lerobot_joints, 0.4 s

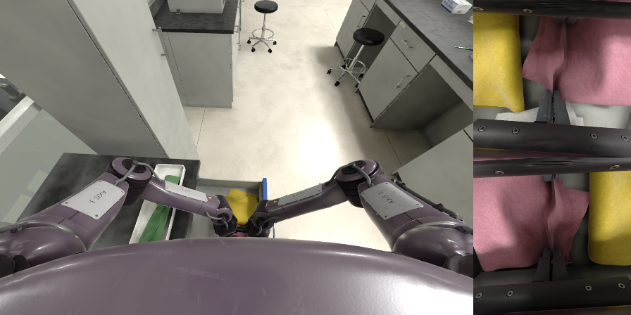R joints 51 17 -126 86 -38 -34 68, 236 -72 676, 1 1 -100, 100 -5 1, 2. L joints 52 11 -125 80 -42 -31 63, 252 40 675, 0 0 -100, -100 9 0, 2. Torso joints 835. Base. Head 0 58. Camera 123 0 1531, 53 0 -85, 0 -100 0
{"right_j1.pos": 51.5, "right_j2.pos": 17.0, "right_j3.pos": -126.2, "right_j4.pos": 85.8, "right_j5.pos": -38.1, "right_j6.pos": -33.8, "right_j7.pos": 67.6, "right_grip.pos": 2, "left_j1.pos": 51.8, "left_j2.pos": 10.9, "left_j3.pos": -125.0, "left_j4.pos": 80.2, "left_j5.pos": -41.6, "left_j6.pos": -30.7, "left_j7.pos": 62.7, "left_grip.pos": 2, "t1.pos": 834.9, "forward.pos": 0.0, "left.pos": 0.0, "turn_left.pos": 0.0, "pan.pos": 0.0, "tilt.pos": 57.9}

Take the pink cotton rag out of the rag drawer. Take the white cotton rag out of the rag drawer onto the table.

{"right_j1.pos": 51.8, "right_j2.pos": 17.7, "right_j3.pos": -125.9, "right_j4.pos": 87.5, "right_j5.pos": -39.2, "right_j6.pos": -34.4, "right_j7.pos": 68.3, "right_grip.pos": 0, "left_j1.pos": 52.3, "left_j2.pos": 11.5, "left_j3.pos": -124.6, "left_j4.pos": 82.1, "left_j5.pos": -42.5, "left_j6.pos": -31.3, "left_j7.pos": 63.5, "left_grip.pos": 0, "t1.pos": 834.6, "forward.pos": 0.0, "left.pos": -0.2, "turn_left.pos": 0.0, "pan.pos": 0.0, "tilt.pos": 57.9}
